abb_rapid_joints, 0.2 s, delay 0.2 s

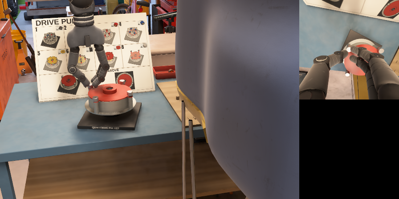R joints 112 -16 -129 92 -46 19 -70, 639 279 120, 0 -1 -100, -2 -100 1, 4, tips 0 -14 177, 15 13 178, -15 12 178. Torso joints 848. Camera -428 410 534, 87 -26 -42, -30 -95 -2
MoveAbsJ [111.7,-15.9,-128.5,92.5,-45.5,19.1,-70.4], vmax, fine, tool0;
g_MoveTo 4.5;
Set_thumb [0.0,-14.4,176.7];
Set_index [15.2,12.9,178.1];
Set_middle [-15.2,12.2,177.9];
Set_torso [848.3];

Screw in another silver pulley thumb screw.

MoveAbsJ [117.5,-19.9,-136.1,93.9,-33.7,22.4,-115.1], vmax, fine, tool0;
g_MoveTo 5.0;
Set_thumb [0.0,-14.3,176.4];
Set_index [15.2,12.8,178.1];
Set_middle [-15.2,12.4,178.0];
